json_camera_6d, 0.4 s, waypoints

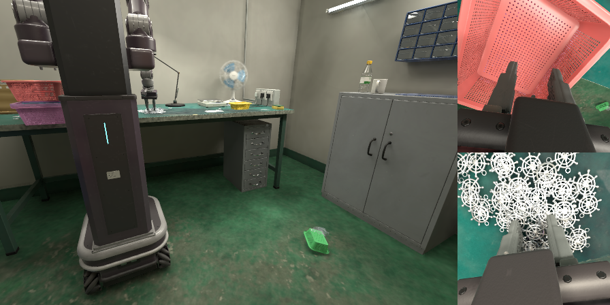R -527 -300 1413, -9 81 57, 98 -3 19, 34. L -920 -433 1059, -1 95 32, 79 -19 58, 43. Base. Camera 963, 2 -95 -32
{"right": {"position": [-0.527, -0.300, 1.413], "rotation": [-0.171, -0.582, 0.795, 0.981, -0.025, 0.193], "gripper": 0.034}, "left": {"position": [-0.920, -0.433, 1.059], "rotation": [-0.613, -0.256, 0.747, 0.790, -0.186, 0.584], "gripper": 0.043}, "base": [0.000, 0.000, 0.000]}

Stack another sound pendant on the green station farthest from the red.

{"right": {"position": [-0.528, -0.338, 1.400], "rotation": [-0.171, -0.580, 0.796, 0.981, -0.024, 0.194], "gripper": 0.028}, "left": {"position": [-0.920, -0.433, 1.059], "rotation": [-0.613, -0.256, 0.747, 0.790, -0.186, 0.584], "gripper": 0.043}, "base": [0.000, 0.000, 0.000]}
